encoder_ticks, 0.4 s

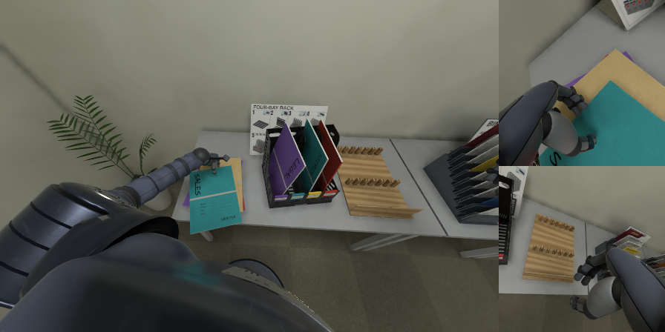R joints 80 75 -62 110 75 -82 35, 513 -382 1247, -9 0 -100, 99 -5 -9, 22, tips 15 28 124, 23 65 125, 6 65 125, -10 40 66, -22 39 60. L joints 9 43 -24 80 24 -52 44, 496 417 819, -12 -6 -99, -91 -40 13, 40, tips 15 -20 125, 24 -77 125, 6 -72 126, -10 -40 66, -21 -39 60. Torso joints 862. Base. Head 26 54. Camera 116 32 1564, 52 25 -81, 43 -90 0
2958,2907,1340,3295,2898,1115,2450,22,15,28,124,23,65,125,6,65,125,-10,40,66,-22,39,60,2146,2533,1775,2961,2320,1459,2550,40,15,-20,125,24,-77,125,6,-72,126,-10,-40,66,-21,-39,60,862,0,0,2048,2341,2667

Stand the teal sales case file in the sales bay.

2958,2906,1340,3295,2897,1116,2450,22,15,28,124,23,65,125,6,65,125,-10,40,66,-21,39,59,2105,2601,1694,3101,2294,1421,2428,31,15,-27,124,24,-75,125,6,-66,125,-10,-40,66,-21,-39,59,862,0,0,2048,2342,2668
